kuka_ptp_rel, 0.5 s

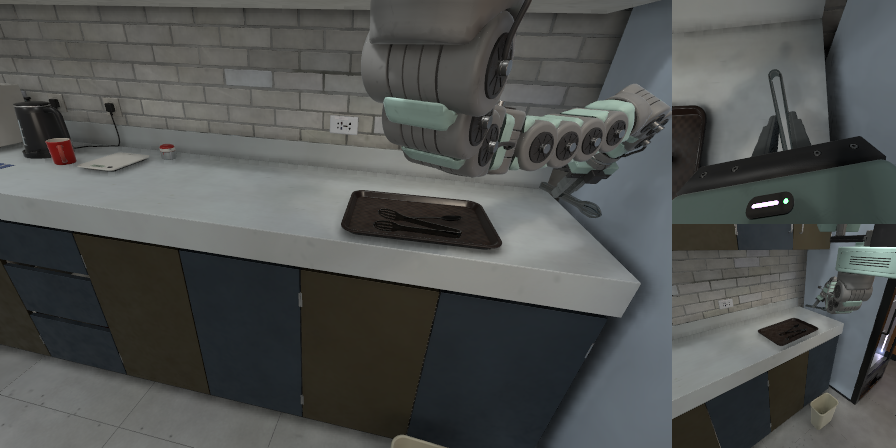R joints 31 27 13 6 33 -31 -63, 720 -469 100, 52 11 -85, 22 -98 0, 20. Torso joints 269. Base. Camera -315 23 438, 87 17 -46, 21 -98 4

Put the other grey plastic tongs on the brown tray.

PTP_REL {A1 0.11, A2 0.07, A3 -0.07, A4 -0.09, A5 -0.13, A6 0.06, A7 -0.12}
GRIP(9.8)
SET_base({forward -14.4, left 84.3, turn_left 0.00})
